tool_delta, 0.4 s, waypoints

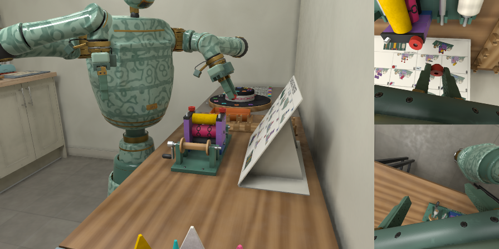R -259 164 868, 0 100 0, -31 0 95, 110. L 162 218 1041, 43 87 -23, 49 -2 87, 24. Base. Camera 424, -1 30 95, 100 3 0

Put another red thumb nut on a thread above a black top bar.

R500500500500500500500 L509406507489496478496 B500500500
